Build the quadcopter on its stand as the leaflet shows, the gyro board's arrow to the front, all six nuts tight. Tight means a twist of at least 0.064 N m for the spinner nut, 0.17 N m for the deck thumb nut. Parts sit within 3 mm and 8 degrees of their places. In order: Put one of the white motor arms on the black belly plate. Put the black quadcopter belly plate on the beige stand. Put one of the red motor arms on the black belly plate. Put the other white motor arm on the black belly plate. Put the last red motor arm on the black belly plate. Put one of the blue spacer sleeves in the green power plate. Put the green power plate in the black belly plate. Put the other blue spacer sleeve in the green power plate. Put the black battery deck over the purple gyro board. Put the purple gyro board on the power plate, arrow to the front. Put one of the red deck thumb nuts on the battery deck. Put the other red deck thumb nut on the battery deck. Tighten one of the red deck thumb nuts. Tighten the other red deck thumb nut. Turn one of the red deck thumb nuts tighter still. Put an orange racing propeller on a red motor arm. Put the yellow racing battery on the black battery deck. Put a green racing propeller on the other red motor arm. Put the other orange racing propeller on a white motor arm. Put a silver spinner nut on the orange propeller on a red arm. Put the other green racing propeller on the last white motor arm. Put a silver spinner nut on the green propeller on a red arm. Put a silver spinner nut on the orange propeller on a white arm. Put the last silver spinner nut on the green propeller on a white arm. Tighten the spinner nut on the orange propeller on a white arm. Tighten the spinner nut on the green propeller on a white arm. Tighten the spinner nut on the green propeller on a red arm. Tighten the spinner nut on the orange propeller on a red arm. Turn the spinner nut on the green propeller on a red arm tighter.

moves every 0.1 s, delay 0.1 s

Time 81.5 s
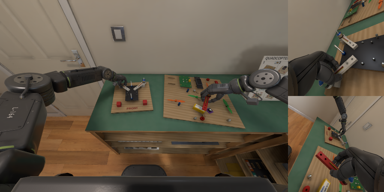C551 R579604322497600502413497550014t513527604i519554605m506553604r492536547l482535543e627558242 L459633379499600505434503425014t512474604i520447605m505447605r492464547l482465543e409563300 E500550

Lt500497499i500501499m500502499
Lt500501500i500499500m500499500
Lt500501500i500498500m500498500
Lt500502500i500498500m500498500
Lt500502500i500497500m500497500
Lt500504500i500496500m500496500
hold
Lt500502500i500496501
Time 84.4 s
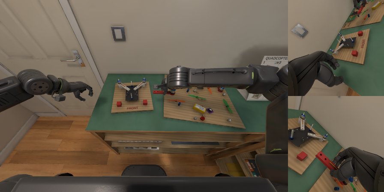C551 R524606340503600501506499600014t513527604i519554605m506553604r492536547l482535543e591547298 L422604325501600502448502414027t512480604i520441605m506441605r492467555l482468550e370558240 E500550

R460501514501523499500e428467524
R460500513501523499500e425468517
R460500512501524499500t501510497m499493497e424474511
R460504512500524499500e424483506
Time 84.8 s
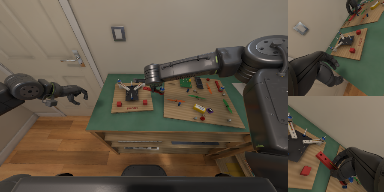C551 R509607345504600500534499594014t513527604i519554605m506553604r492536547l482535543e566536305 L420604322501600500450500414027t512480604i520441605m506441605r492467555l482468550e370560237 E500550

R461510512500523499500e426494503
R466526510501519499500e436513503
R474540507501515500500e449528504
R485543504501509500500e470533504
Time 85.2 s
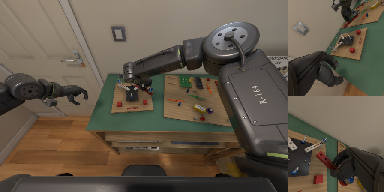C551 R496615350506600498559498581014t513527604i519554605m505553604r492536547l482535543e543538306 L420604322501600500450500414027t512480604i520441605m506441605r492467555l482468550e370560237 E500550

R494535501e484529504
R500523499e494520503
R502513498e498512502
R501506498e499507501
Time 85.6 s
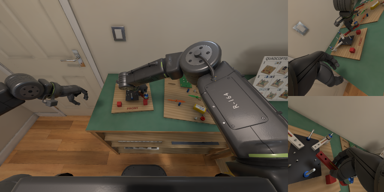C551 R494625351506600498562498578014t513527604i519554605m505553604r492536547l482535543e539546307 L420604322500600500449500414027t512480604i520441605m506441605r492467555l482468550e370560237 E500550

R501503499e501506501
R501502499
R501502499
R501502499
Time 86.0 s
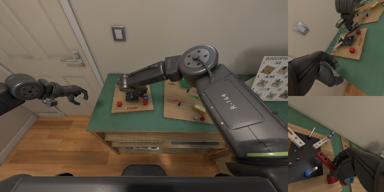C551 R494626351506600498562498579014t513527604i519554605m505553604r492536547l482535543e539547307 L420604322501600500450500414027t512480604i520441605m506441605r492467555l482468550e370560237 E500550

R501502499
hold
R501501498
hold
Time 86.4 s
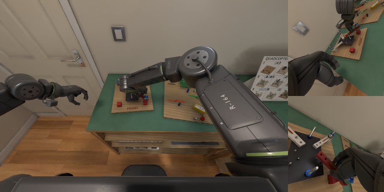C551 R494627351505600499562498579014t513527604i519554605m505553604r492536547l482535543e539548307 L420604322501600500449500414027t512480604i520441605m506441605r492467555l482468550e370560237 E500550

hold
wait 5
R502499499 L503499498
hold
hold
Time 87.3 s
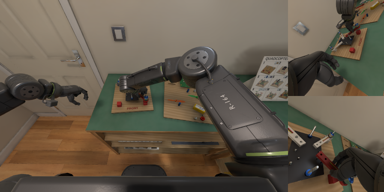C551 R494627350505600498562498579014t513527604i519554605m505553604r492536547l482535543e539548307 L420604321501600500450500414027t512480604i520441605m506441605r492467555l482468550e370560237 E500550

hold
hold
R502500499500499501500 L501499499
R503501499501497501500t499511497
R503502499501496501500e507506502
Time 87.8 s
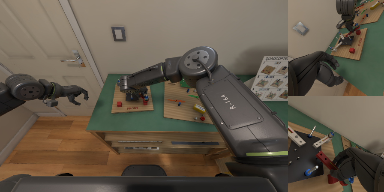C551 R494628350505600499561498579014t513527604i519554605m505553604r492536547l482535543e540548308 L420604321501600500450500414027t512480604i520441605m506441605r492467555l482468550e370560237 E500550

R503502500501495501500
R502503499
R501503499500499500500
R501502499500502500500
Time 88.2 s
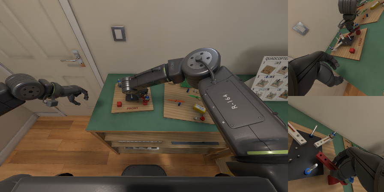C551 R494629351504600500557498582014t512527604i519553605m505553604r492536547l482535543e542549308 L420604321501600500449500414027t512480604i520441605m506441605r492467555l482468550e370560237 E500550

R501501499500504500500
R501500499500506500500
R501500499500506500500e492501499
R501500499500503500500
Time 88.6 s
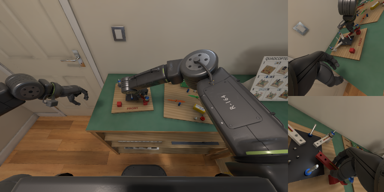C551 R494630351504600499562498578014t512527604i519553605m505553604r492536547l482535543e541550308 L420604321501600500450500414027t512480604i520441605m506441605r492467555l482468550e370560237 E500550

R501500499500498500500
R501500498500494500500e506503501
R501500498500492500500
R501500499t501511497
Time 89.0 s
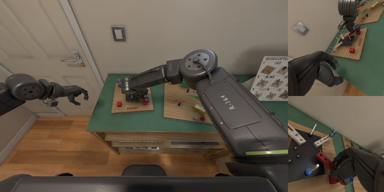C551 R494630351504600499558498581014t512527604i519553605m505553604r492536547l482535543e542550308 L420604321501600500450500414027t512480604i520441605m506441605r492467555l482468550e370560237 E500550

R501502499500500500500
R501503499500503500500
R501505499
R501505499 L501499499
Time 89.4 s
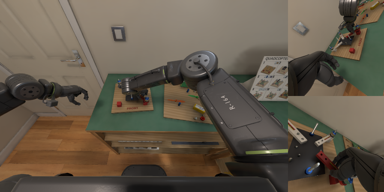C551 R494631351504600499559498581014t512527604i519553605m505553604r492536547l482535543e542551308 L420604321501600500450500414027t512480604i520441605m506441605r492467555l482468550e370560237 E500550

R501505499
R501504499
R501504499
R501504499
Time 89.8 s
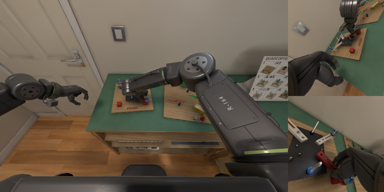C551 R494633351504600499559498581014t512527604i519553605m505553604r492536547l482535543e541553308 L420604321501600500450500414027t512480604i520441605m506441605r492467555l482468550e370560237 E500550

hold
hold
hold
R501500498500502500500
R500500498500503500500t501508497i500497499m500495498
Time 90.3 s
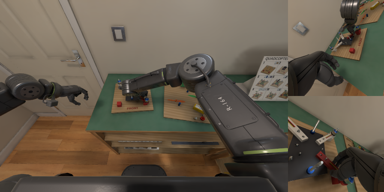C551 R494633351504600499560498580014t512527604i519553605m505553604r492536547l482535543e541553308 L420604322501600500450500414027t512480604i520441605m506441605r492467555l482468550e370560237 E500550

Rt500503499i500499499m500498499
Rt500499500i500501500m500501500
Rt500498500i500501500m500501500
Rt500498500i500502500m500501500
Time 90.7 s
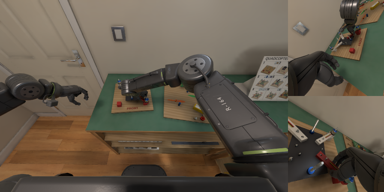C551 R494634351505600499561498579018t512525604i520556605m505555605r492536547l482535543e540554308 L420604321501600500449500414027t512480604i520441605m506441605r492467555l482468550e370560237 E500550

Rt500497500i500502500m500502500
Rt500496500i500503500m500503500
Ri500502500
Rt500497500r500500502l500499503
Rr500498505
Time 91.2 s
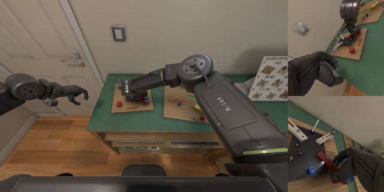C551 R494634351505600499561498579024t512521604i520558605m505558605r492536548l482535544e540554308 L420604321501600500450500414027t512480604i520441605m506441605r492467555l482468550e370560237 E500550

R502498499t501498501m500501501r500499503
R501491499r500498505l501498503
R501482499i500501500r500499504l501499503e499486499
R501470499r500499503l501499502e499474497
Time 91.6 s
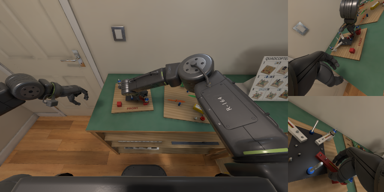C551 R494631351505600499561498579027t513519605i520558605m505559605r492534553l482532548e541552308 L420604321501600500449500414027t512480604i520441605m506441605r492467555l482468550e370560237 E500550

R501460498r500500502l500500501e499465495
R501452498l500500501e500461493
R501450498e500461491
R501458499e500468491
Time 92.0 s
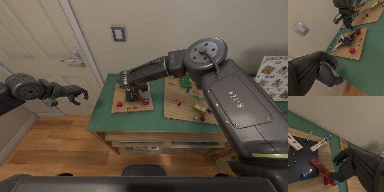C551 R494616350504600499561498579027t513519605i520559605m505559605r492534555l482532549e541539306 L420604321501600500449500414027t512480604i520441605m506441605r492467555l482468550e370560237 E500550

R501469499l500500501e499478493
R501482499
R501491499
hold
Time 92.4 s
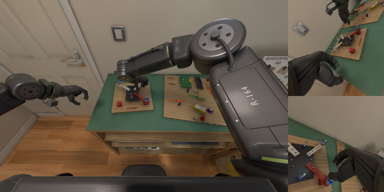C551 R494608350504600499561498579027t513519605i520559605m505559605r492534555l482532550e541532304 L420604322501600500450500414027t512480604i520441605m506441605r492467555l482468550e370560238 E500550

hold
hold
B501499498
B503496492
B505491482
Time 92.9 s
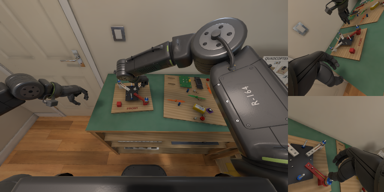C550 R494608351505600499561498579027t513519605i520559605m505559605r492534555l482532550e542532305 L420604322501600500450501414027t512480604i520441605m506441605r492467555l482468550e371560238 E500550

B508485472
B511480464
R504500500 B513476456
B515472447
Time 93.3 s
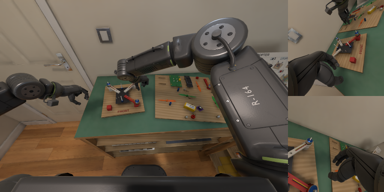C551 R495608351505600499561498579027t513519605i520559605m505559605r492534555l482532550e542532304 L421604322501600500449500414027t512480604i520441605m506441605r492467555l482468550e371559238 E500550

B517468440
B519464434
B520461429
B521459425
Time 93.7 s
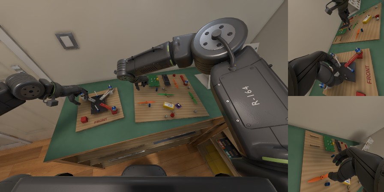C551 R495608350505600499561498579027t513519605i520559605m505559605r492534555l482532550e542532304 L421604322501600500449500414027t512480604i520441605m506441605r492467555l482468550e371559238 E500550

B522458422
B522457419
B522456418
B522456419
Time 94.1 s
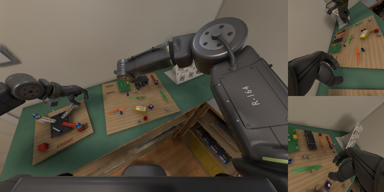C551 R494608350505600499561498579027t513519605i520559605m505559605r492534555l482532550e537532303 L420604321501600500449500414027t512480604i520441605m506441605r492467555l482468550e367560232 E500550

B522456421
B521458423
B520460427
B519463431
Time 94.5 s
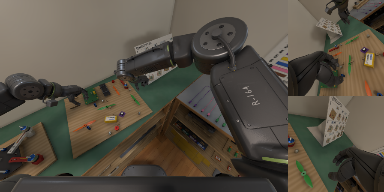C551 R494608350504600499561498579027t513519605i520559605m505559605r492534555l482532550e537532303 L420604321500600500449500414027t512480604i520441605m506441605r492467555l482468550e367560232 E500550

B518466437
B516470444
B514474451
B512478459
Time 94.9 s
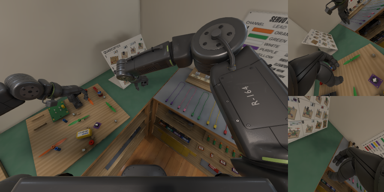C551 R494608350504600499561498579027t513519605i520559605m505559605r492534555l482532550e538532303 L420604321500600500449500414027t512480604i520441605m506441605r492467555l482468550e368560234 E500550

B510483468
B507488477
B504493486
hold
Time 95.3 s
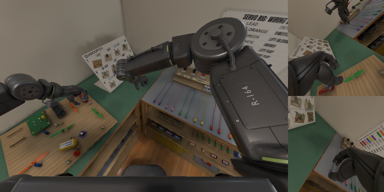C551 R494608350504600499561498579027t513519605i520559605m505559605r492534555l482532550e540532303 L420604321500600500450500414027t512480604i520441605m506441605r492467555l482468550e369560237 E500550

hold
R508499496500497500500 L493500505500501500500t501502500i500498500m500499500 B500500500
R519499493500493500500e519489498 L487501513500502500500
R536498490500487501500e535480495 L478502525501503500500
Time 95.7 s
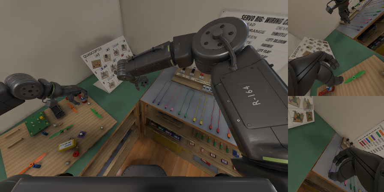C551 R497608350505600499559498581027t513519605i520559605m505559605r492534555l482532550e545531304 L418605323501600500449500414029t513481604i520440605m506440605r492467555l482468550e371559239 E500550

R547497486500483501500e549477492 L469503534501504500500
R553497482499480501500e559479488 L460503539502505500500
R556497480499479501500e565483484 L456504542502506500500
R557497480499478501500e569490480 L455504543502506500500
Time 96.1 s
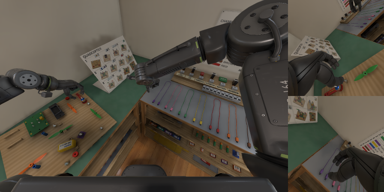C551 R516607344503600500536498593027t513519605i520559605m505559605r492534555l482532550e563523300 L403606338502600500443501418030t513482604i520439605m506440605r492467555l482468550e371555246 E500550

R557497480499478501500e579504477 L456506544502506500500
R557497480499478501500e587521472 L459515542502505500500
R558497480499478501500e590535463 L464526537502504500500
R558497480499478500500e588543453 L473538527502503501500
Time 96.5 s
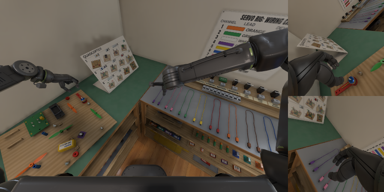C551 R532606338502600500513500599027t513519605i520559605m505559605r492534555l482532550e593528290 L391611351503600501438503422030t513482604i520439605m506440605r492467555l482468550e375553261 E500550

R558497480500478500500e580548443 L482546516502502501500
R557497480500478501500e569547435 L491543507
R558498480500478501500e557545429 L497533501e505519510
R559497480499478501500 L499519499
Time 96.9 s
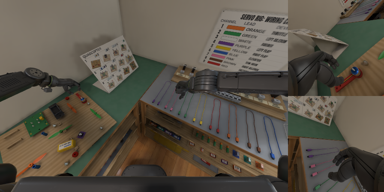C551 R554605330501600500482500598027t513519605i520559605m505559605r492534555l482532550e618544268 L386626356503600502436503423030t513482604i520439605m506440605r492467555l482468550e379558269 E500550

R559497480499478500500
R556497481500478500500
R552498483500479500500
R542498486500483501500
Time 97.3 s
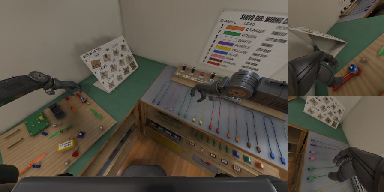C551 R573604324500600500458500591027t513519605i520559605m505559605r492534555l482532550e627555245 L385628356502600503436504423030t513482604i520439605m506440605r492467555l482468550e379560269 E500550

R531498490500488500500
R518499494500493500500
hold
hold
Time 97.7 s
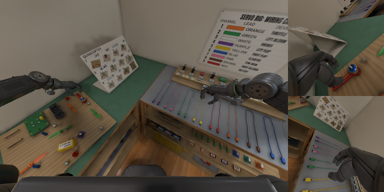C551 R580604323499600500451499587027t513519605i520559605m505559605r492534555l482532550e628559237 L385628356502600503437503423030t513482604i520439605m506440605r492467555l482468550e379560269 E500550

hold
hold
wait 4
L501508499
L502516499
